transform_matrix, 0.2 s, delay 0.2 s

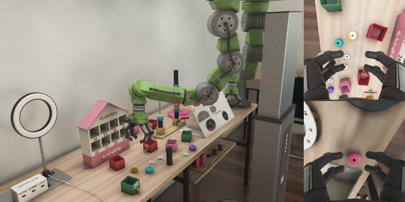R 305 -494 50, -2 7 -100, -95 -32 0, 49, tips 18 -32 131, 18 33 131, -18 32 131, -18 -33 131. L 367 450 132, -1 11 -99, 100 6 0, 46, tips 18 31 131, 18 -31 130, -18 -31 131, -18 31 131. Base. Camera -413 1283 674, 61 -74 -29, -78 -63 -4
right matrix: 0.321 -0.947 -0.019 0.305 -0.944 -0.321 0.072 -0.494 -0.075 -0.005 -0.997 0.050; gripper: 0.049; thumb: 0.018 -0.032 0.131; index: 0.018 0.033 0.131; middle: -0.018 0.032 0.131; ring: -0.018 -0.033 0.131
left matrix: -0.062 0.998 -0.008 0.367 0.992 0.063 0.107 0.450 0.107 -0.001 -0.994 0.132; gripper: 0.046; thumb: 0.018 0.031 0.131; index: 0.018 -0.031 0.130; middle: -0.018 -0.031 0.131; ring: -0.018 0.031 0.131
base: 0.000 0.000 0.000

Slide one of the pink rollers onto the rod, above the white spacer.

right matrix: 0.322 -0.947 -0.020 0.306 -0.944 -0.322 0.072 -0.489 -0.074 -0.004 -0.997 0.008; index: 0.018 0.032 0.132
left matrix: -0.062 0.998 -0.008 0.367 0.992 0.063 0.107 0.450 0.107 -0.002 -0.994 0.132; thumb: 0.018 0.030 0.130; middle: -0.018 -0.030 0.130
